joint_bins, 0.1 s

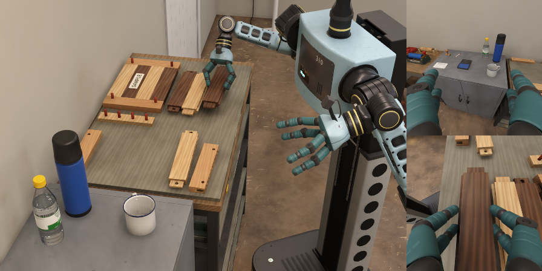R joints -39 25 57 118 89 -99 13, 260 -418 82, 35 55 -76, 84 -54 0, 48, tips 19 -32 131, 19 32 131, -19 34 131, -19 -35 131. L joints -11 49 67 141 -92 84 -87, 385 373 408, 90 -24 -38, -27 -96 -4, 112, tips 19 66 131, 19 -66 131, -19 -66 131, -19 66 131. Torso joints 752. Base. Camera 906 1286 1222, -26 -75 -60, -94 33 -1

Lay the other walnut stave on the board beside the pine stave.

128 128 128 128 128 128 128 111 128 128 128 128 128 128 128 127 128 128 128 128 128 128 128 128 128 128 128 255 128 128 128 128 128 128 128 128 128 128 128 128 128 128 128 128
